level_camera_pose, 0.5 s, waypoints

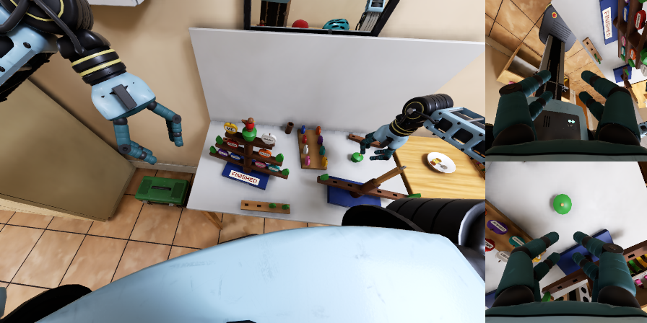R 489 518 340, 5 100 4, 69 0 -72, 20, tips 19 -18 131, 19 18 131, -19 18 131, -19 -18 131. L -165 271 192, 29 91 -31, 73 0 68, 43, tips 19 29 131, 19 -30 131, -19 -30 131, -19 29 131. Base. Head -14 60. Camera 661, 0 87 50, 100 0 0
R622630335505600504569500428020t500500500i500500500m500500500r500500500 L459568298529591469573500568043t500500500i500500500m500500500r500500500 B500500500 E500500

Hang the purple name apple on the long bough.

R598640363502599515598501480020r500501500 Lm500501500
